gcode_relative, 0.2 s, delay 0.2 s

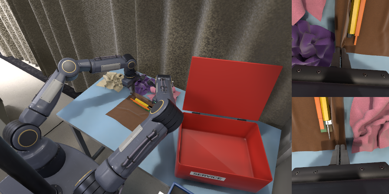R 631 -134 53, 13 9 -99, 99 -10 12, 1. L 653 79 50, 3 -4 -100, -99 11 -3, 2. Base. Camera -18 -448 868, 59 37 -72, 54 -84 0

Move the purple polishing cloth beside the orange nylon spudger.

T1 G91 G1 X-7.9 Y1.1 Z3.8 A0.1 B0.9 C0.0 S0.0
T2 G91 G1 X-7.8 Y1.4 Z4.8 A0.0 B0.0 C0.0 S0.0
